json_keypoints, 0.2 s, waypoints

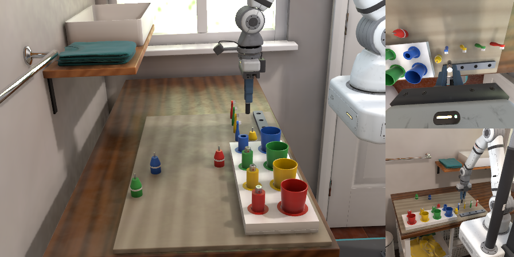R 443 32 147, 1 -1 -100, -1 -100 1, 13. Base. Camera 606 1225 570, 0 -92 -40, -100 1 -4
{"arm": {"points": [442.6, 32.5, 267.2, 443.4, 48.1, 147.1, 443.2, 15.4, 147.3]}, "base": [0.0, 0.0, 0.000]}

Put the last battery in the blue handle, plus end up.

{"arm": {"points": [461.5, 83.4, 273.0, 462.3, 93.5, 153.0, 462.2, 73.5, 153.0]}}
